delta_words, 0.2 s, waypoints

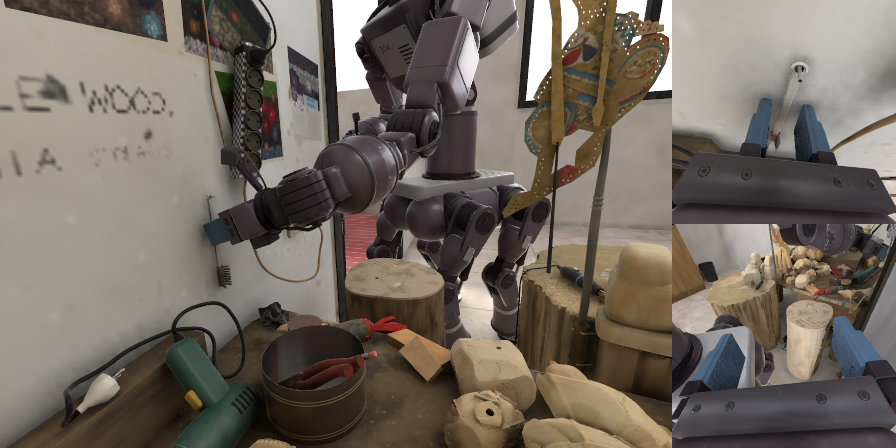R 104 67 1224, 24 7 -97, -96 -10 -25, 94. L -201 153 559, -87 34 35, 37 -1 93, 28. Camera 342, -1 26 96, 100 6 0

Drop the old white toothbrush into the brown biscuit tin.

R right 0 L right 0 close 28
